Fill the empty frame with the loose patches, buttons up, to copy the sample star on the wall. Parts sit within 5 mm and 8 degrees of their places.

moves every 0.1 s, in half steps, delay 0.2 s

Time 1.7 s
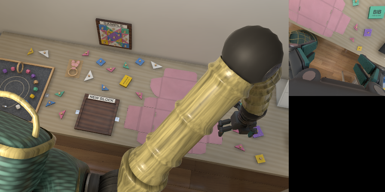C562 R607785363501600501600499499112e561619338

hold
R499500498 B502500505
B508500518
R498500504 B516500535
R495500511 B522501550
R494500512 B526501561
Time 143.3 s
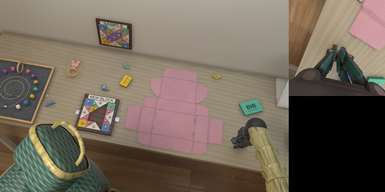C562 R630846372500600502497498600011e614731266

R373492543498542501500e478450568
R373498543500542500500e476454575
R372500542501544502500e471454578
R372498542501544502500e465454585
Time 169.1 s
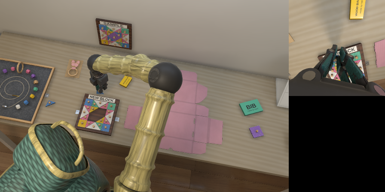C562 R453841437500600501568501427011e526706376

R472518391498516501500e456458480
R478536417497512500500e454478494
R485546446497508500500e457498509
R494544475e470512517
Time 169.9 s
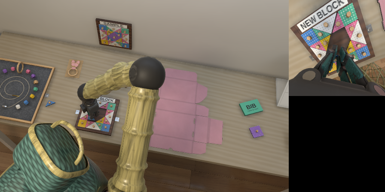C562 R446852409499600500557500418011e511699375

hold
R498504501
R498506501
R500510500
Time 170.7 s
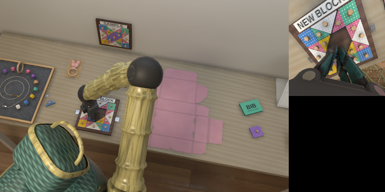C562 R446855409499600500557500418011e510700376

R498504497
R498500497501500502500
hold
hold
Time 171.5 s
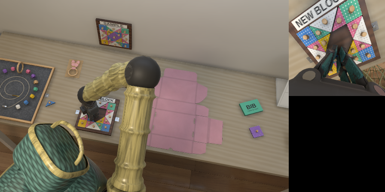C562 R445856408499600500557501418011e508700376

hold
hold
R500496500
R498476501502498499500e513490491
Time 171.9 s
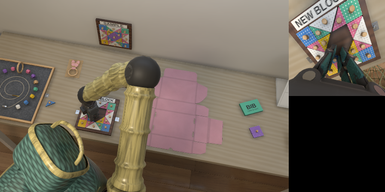C562 R445856408499600500557501418016e508700376

R494456502502494499506
R482444509502476496500
R463444514505456494500
R442456523510432490500e482496499
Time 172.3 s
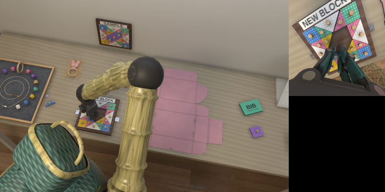C562 R444848409500600502564501423022e511697373

R429470525515412489500e472506508
R423482524517404493500e468512514
R422488522518402494500e473514515
R423494520519402499500e485520516
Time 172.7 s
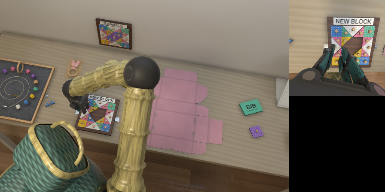C562 R430840414503599513596501473022e506697374

R421498518520400503500e500526520
R425500516518402507500e518536524
R428500513517404510500e536550528
R436500515514410512500e550560531
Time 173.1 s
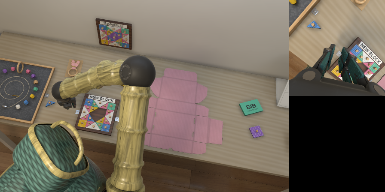C562 R413839418488596523590500544022e506703378

R446500515511420515500e556572533
R454502512508428514500e565586534
R457502512505432514500e566604536
R459504512504434512500e562620537
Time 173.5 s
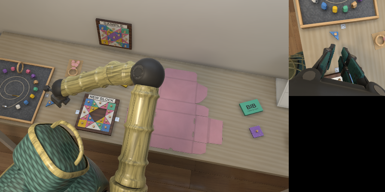C562 R401839421467593518548500588022e516718385

R458502514503436515500e556634536
R458506514501436514500e539642533
R459508515499436513500e517644530
R456514515499440513500e495638526
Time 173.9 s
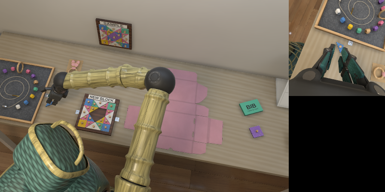C562 R392839423453589500502501600022e527745393

R455528516498450511500e472618523
R461538514499464508500e463588517
R475538506501480504500e473558510
R491530502501494502500e488526504
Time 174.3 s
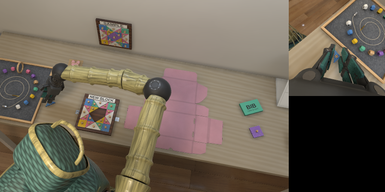C562 R383845427450585481465501594022e523770398

Re500508500
R499504498
hold
hold
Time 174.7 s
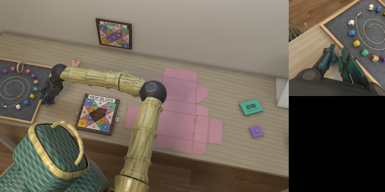C562 R382849427450584480463500593022e521774398

R499514498
R500528500
R500528500500502500500
R500518500500502500485
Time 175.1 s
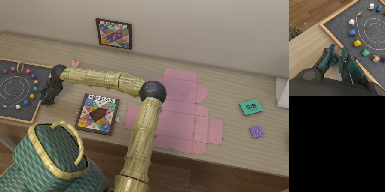C562 R382852427450584480463500593022e521775399

R500508500
R501502502
hold
hold
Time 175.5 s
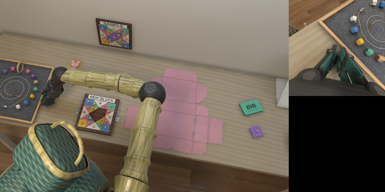C562 R382854427450584480463500593011e521776399

hold
R503476500
R510450497500504500500
R542434494500518500500e551444485
R579434489500536500500e591422468
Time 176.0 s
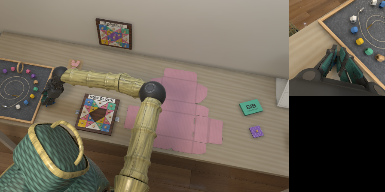C562 R382851427450584481464500593011e522772398

R608454488500554500500e609398452
R618478485498564501500e599382442
R609494487498562501500e572380442
R599498489499556498500e543380446
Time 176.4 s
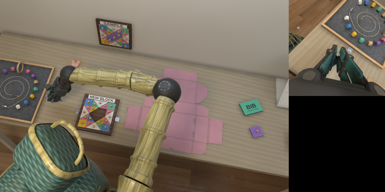C562 R400840425446584498494499600011e542751389

R593500491499554498500e519382449
R589500489499552498500e525414452
R586498489499550498500e559484459
R587500491500550500500e584536463
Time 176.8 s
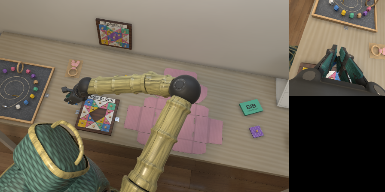C562 R422840423450584519536500593011e550728377

R603504491500560500500e597550456
R615508488500566500500e591548451
R602524487500558500500e575550460
R577540490500542500500e554558475
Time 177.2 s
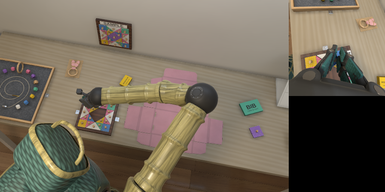C562 R443840420461584537570501571011e570736368

R543546498499522498500
R517540500
R502524499500502497500
hold
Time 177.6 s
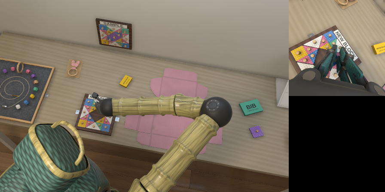C562 R457848419471584545586501552011e578746365

hold
hold
R500502503498500501500
R500506503
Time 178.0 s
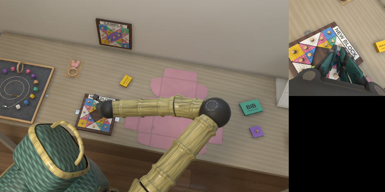C562 R457850419473584546586500551011e577747365

R498510501
R498512501
R500510500
R503508500
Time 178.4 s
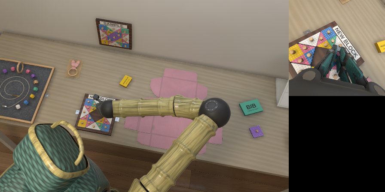C562 R457851419472585545586501551011e577749366

R504506502
R504504502
hold
hold
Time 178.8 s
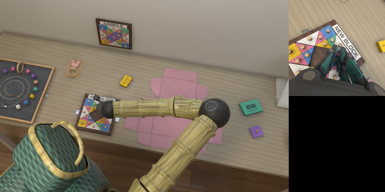C562 R457853419472585545586501551011e578750366

hold
R500500500500502500510
R500500500500502500505
R500500500500500500500
hold
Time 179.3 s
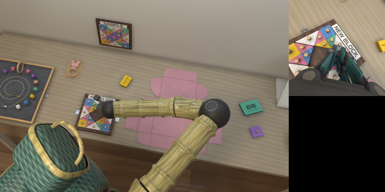C562 R458853419472585546586501550016e578750366

R500488500
R500466500
R522446496499498498506
R557438493498496497500
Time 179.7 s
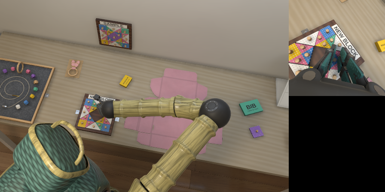C562 R458850419472585546586501551016e578747365

R592448490495494496500e553428414
R612472487492492496500e559444405
R622490487491492494500e558454403
R625498488491492494500e550462406
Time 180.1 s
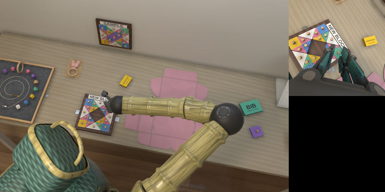C562 R475840417473587542584500554022e587733348

R628500485491490494500e547472406
R627500484491490494500e547488408
R625500485490490493500e545498412
R627502487490490493500e543510414
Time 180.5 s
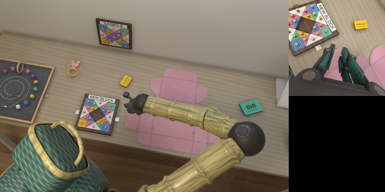C562 R502839414473590535580501560022e598728328

R625502488491490492500e541518418
R627502487491492492500e538524423
R625502485491492492500e533524426
R625502485491490492500e528524433
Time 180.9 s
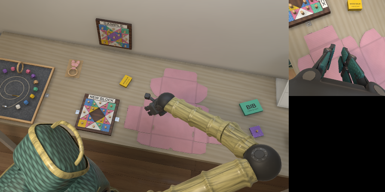C562 R529839412476593528576500565022e608731310

R624502486491490492500e524524438
R624502486491490492500e520522446
R625502485491490492500e516520451
R627502487493492490500e514520455
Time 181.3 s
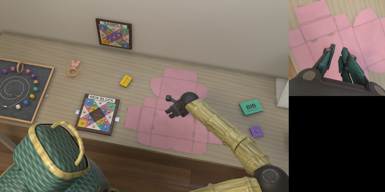C562 R556839408479595521571500570022e613737295

R627504487493492490500
R625502485493490490500
R625502485493490490500e507512475
R625502485493492490500e506514481
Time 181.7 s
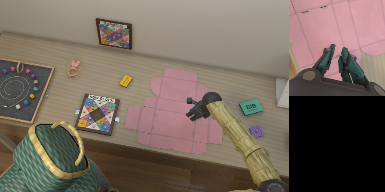C562 R582840405483597515566500575022e616740286

R625502485493492490500e505512486
R625502485492490489500e504512492
R625502485492490489500e503512498
R625502485493490490500e501508502
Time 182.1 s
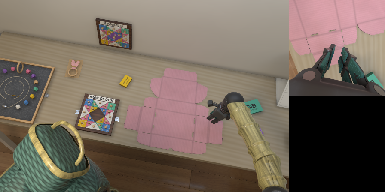C562 R609840402488599510561500579022e617743283

R625500485495490489500e502510506
R624502486495490489500e502510509
R623506485495492489500e502512516
R623510485495492489500e501514522
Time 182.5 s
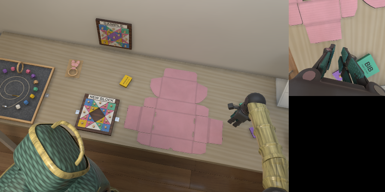C562 R636840399493600505555500584022e618746283

R607522486495492489500e501518524
R579540489496494491500
R550546493
R522542496
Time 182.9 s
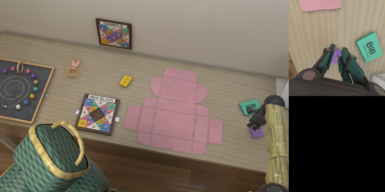C562 R658845396498600501550500587022e618750288

R504526499
R498512501
hold
hold
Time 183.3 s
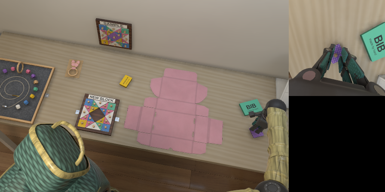C562 R661852395500600501550499587022e618752290

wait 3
R497496500
hold
hold
R498498501
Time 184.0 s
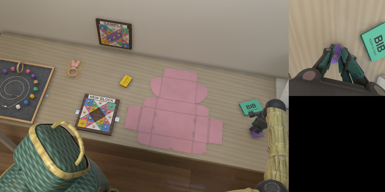C562 R661851395500600501550499587022e618752290

hold
R498502501
R498514501
R497526502500498500500
R497526502
R498518501500500500485
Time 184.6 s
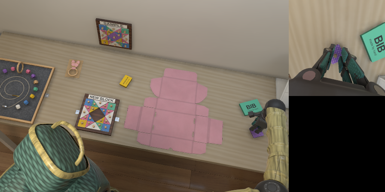C562 R661853396500600501550499587022e618753291

R499508498
hold
hold
R500498500
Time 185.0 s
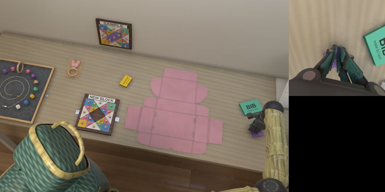C562 R661857396500600501549499587011e618754292

hold
hold
R497474500e501496492
R491448502e500484483
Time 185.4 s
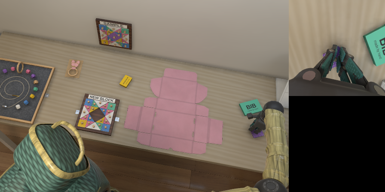C562 R661857396500600501549499587011e618754292

R461428504500498500500e498468477
R425426506e495460474
R393448509500496500500e495464476
R374474511498494501500e494470485
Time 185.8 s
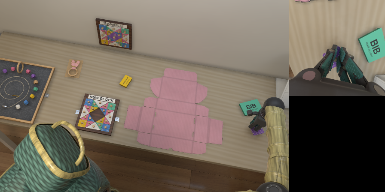C562 R653844396500600501549499587011e618748287

R365492509498494501500e495476496
R367498511498494501500e496482501
R365498509500494503500
R364498511500494503500
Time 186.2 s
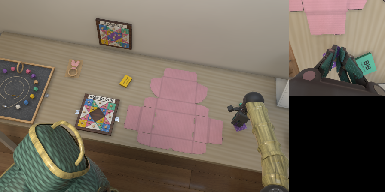C562 R626841398501600501545499589011e617743285

R364500511500492503500e490478527
R364500511498492501500e491484532
R365500512498494501500
R365500512501494502500
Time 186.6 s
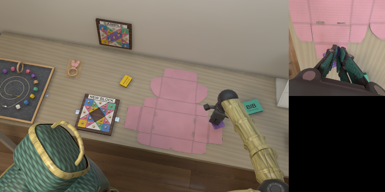C562 R597841400500600501540499592011e615738290

R365500512501494502500e484478549
R365500509500494503500e481482559
R365500509500494503500e475480568
R364500511500494503500e470478574
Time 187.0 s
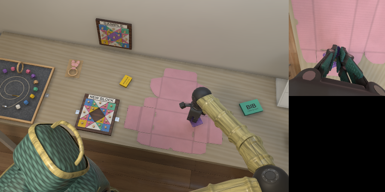C562 R569840403500600501536499593011e611733301

R364500511500494500500e465476578
R367500511500494500500e460480584
R367498511500494503500e455482585
R367500511500494503500e447484591
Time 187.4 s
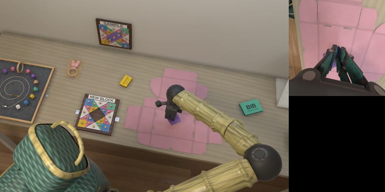C562 R540841405500600501532499595011e603727318

R365500512501494502500e443484591
R365500512500494500500e437486593
R364500511501494502500e430488594
R365500509500494503500e426492589
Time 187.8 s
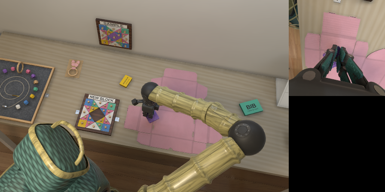C562 R511840407500600500528500596011e590723338

R367500511500494503500e421494588
R367500511501494502500e415496587
R367500511501492502500e410498583
R367502511e405502580
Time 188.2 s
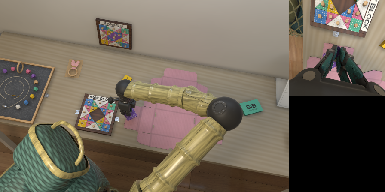C562 R483840409499600500524500597011e573721357

R367506511498494501500e401508578
R375514509500494500500e403512571
R400530509501496502500e419522559
R429544508e438530548
